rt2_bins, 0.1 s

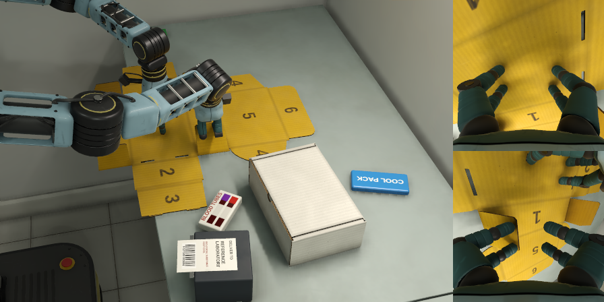R 580 11 63, 1 49 -87, 3 87 49, 37, tips 19 -26 111, 19 28 112, -19 28 112, -19 -25 111. L 476 99 17, 1 0 -100, 37 93 0, 72, tips 19 43 131, 19 -45 131, -19 -45 131, -19 43 132. Base. Camera 385 -1104 1003, 16 72 -68, 97 -23 -1

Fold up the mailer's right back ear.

0 128 131 121 128 128 128 161 128 128 128 128 128 128 128 128 128 128 128 128 128 128 128 128 128 128 86 128 128 128 128 128 128 128 128 128 128 128 128 128 128 128
